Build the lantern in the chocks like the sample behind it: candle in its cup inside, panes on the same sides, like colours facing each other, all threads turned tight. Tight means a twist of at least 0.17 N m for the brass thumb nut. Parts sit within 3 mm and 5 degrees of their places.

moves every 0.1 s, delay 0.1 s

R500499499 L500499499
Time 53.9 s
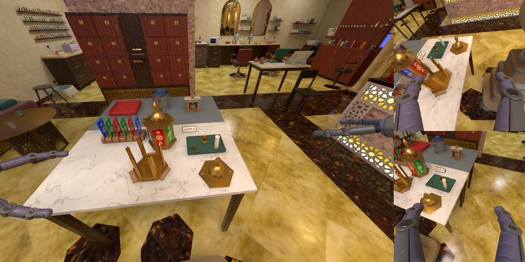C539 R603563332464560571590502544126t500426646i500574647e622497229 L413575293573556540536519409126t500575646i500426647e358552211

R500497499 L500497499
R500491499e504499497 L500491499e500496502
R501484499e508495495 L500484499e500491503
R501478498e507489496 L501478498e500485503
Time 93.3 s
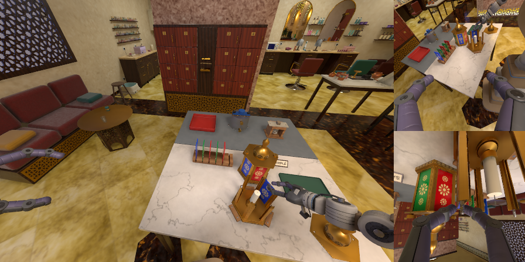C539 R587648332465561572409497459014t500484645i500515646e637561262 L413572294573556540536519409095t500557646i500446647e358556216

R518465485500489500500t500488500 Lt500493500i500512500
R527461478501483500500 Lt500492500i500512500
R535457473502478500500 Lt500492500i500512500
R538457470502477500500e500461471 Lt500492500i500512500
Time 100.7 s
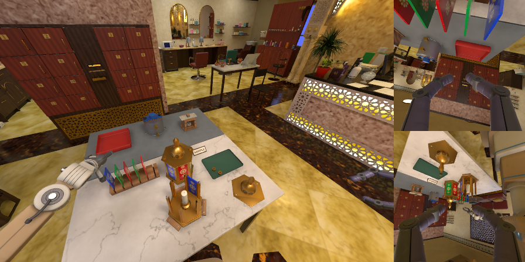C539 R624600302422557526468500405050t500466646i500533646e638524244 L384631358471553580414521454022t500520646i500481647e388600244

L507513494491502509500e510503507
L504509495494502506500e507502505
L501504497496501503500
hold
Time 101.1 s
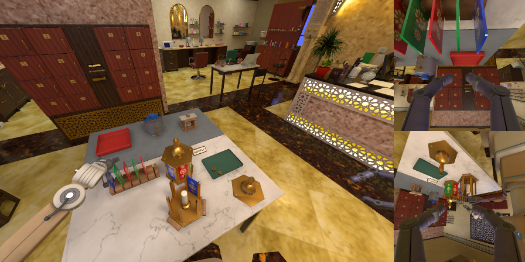C539 R624600302422557526468500405050t500466646i500533646e638524244 L387638356465560572410501455022t500520646i500481647e392601247

hold
L500508499
L500516499
L499518498501500500500
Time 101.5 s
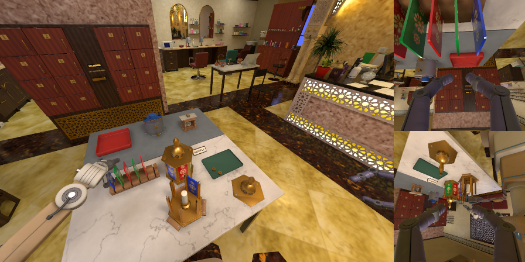C539 R624600302422557526468500405050t500466646i500533646e638524244 L387640356465561571410500456022t500520646i500481647e392602248

L499518498
L499515498
L500510499
L499504499
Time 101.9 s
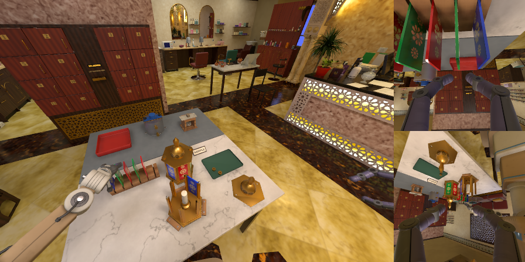C539 R624600302422557526468500405050t500466646i500533646e638524244 L387648356465560572410500456022t500520646i500481647e394603248

hold
hold
hold
L500506498t500495500i500505500
L500512498500499499500
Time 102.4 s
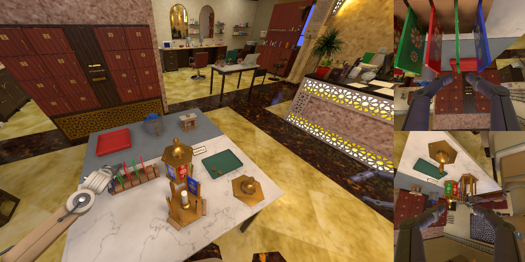C539 R624600302422557526468500405050t500466646i500533646e638524244 L387649356465560572410500456022t500520646i500481647e394603248

L500513498t500495500i500505500
L500510499500500500500t500495500i500505500
Lt500495500i500505500
L499500499t500495500i500505500
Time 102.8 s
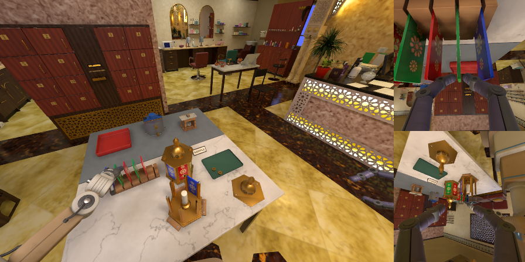C539 R624600302422557526468500405050t500466646i500533646e638524244 L387655355464560571411500455010t500513646i500487647e397604248

Lt500495500i500505500
Lt500495500i500505500
Lt500492496i500513494
Lt500483490i500526484
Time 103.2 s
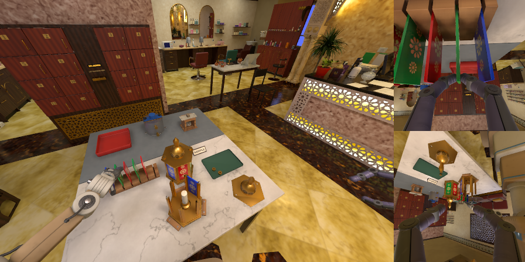C539 R624600302422557526468500405050t500466646i500533646e638524244 L387655356464560571411500455002t500509647i500490648e397604249

L499496499t500477485i500536475
L499492499i500534477
L499485498t500477486i500534477
L499479498
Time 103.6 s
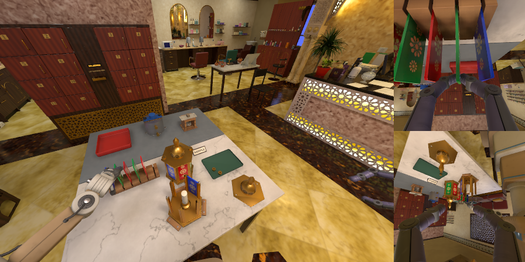C539 R624600302422557526468500405050t500466646i500533646e638524244 L387654356464560571411500455000t500507645i500492646e396604248

L500473499
L500466499
L499455499
L499446499
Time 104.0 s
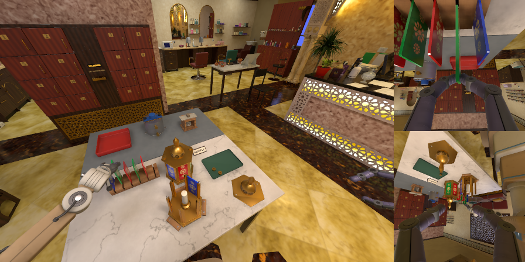C539 R624600302422557526468500405050t500466646i500533646e638524244 L388643355464560571411500455000t500507645i500492646e393602247

L500442499
L502443498
L513457493500503500500
L526471488500506500500
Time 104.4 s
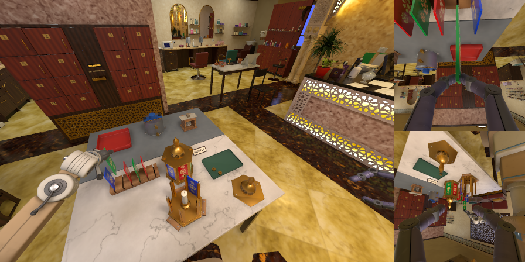C539 R624600302422557526468500405050t500466646i500533646e638524244 L388619355464560571411500455000t500507645i500492646e392600249

L540484483500508500500
L553491478500510500500
L559494475500511500500
L559495475500512499500
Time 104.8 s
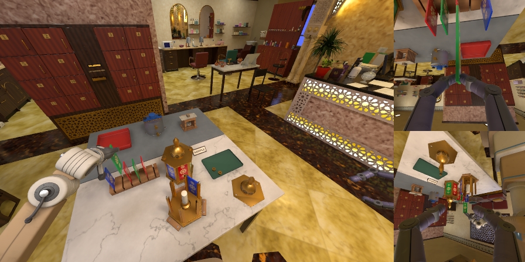C539 R624600302422557526468500405050t500466646i500533646e638524244 L406610348473560575406500466000t500507645i500492646e396604248

L559496476500512499500
L561496475500512500500
L561495475499512500500
L560495475499513499500
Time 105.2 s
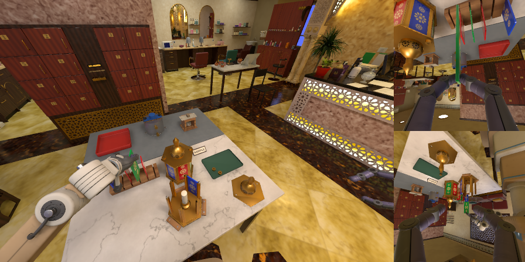C539 R624600302422557526468500405050t500466646i500533646e637524244 L432608338486560579401500483000t500507645i500492646e396603250

L559495476500512499500
L552497478500511499500
L540502483499509499500
L527506488499506499500
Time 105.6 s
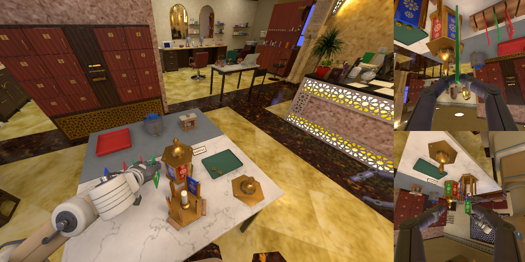C539 R624600302422557526468500405050t500466646i500533646e637524244 L457607329500560580400500500000t500507645i500492646e403603256

L516507492500504500500
L507507495
L502504497
hold
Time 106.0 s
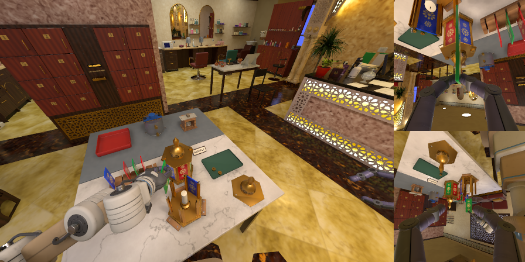C539 R624600302422557526468500405050t500466646i500533646e637524244 L466610325504560580400500506000t500507645i500492646e404601259

hold
hold
L499503499499502499500
L498508500499503498500
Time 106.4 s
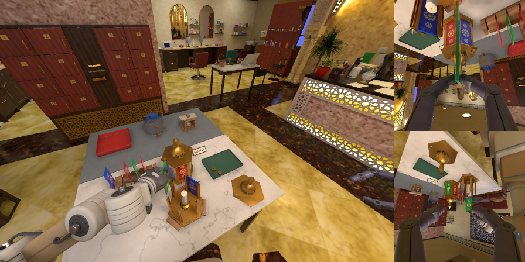C539 R624600302422557526468500405050t500466646i500533646e637524244 L466610325505560580400500506000t500507645i500492646e404601259

L497510500500503498500
L498510500500502498500
L499510499
L500509499
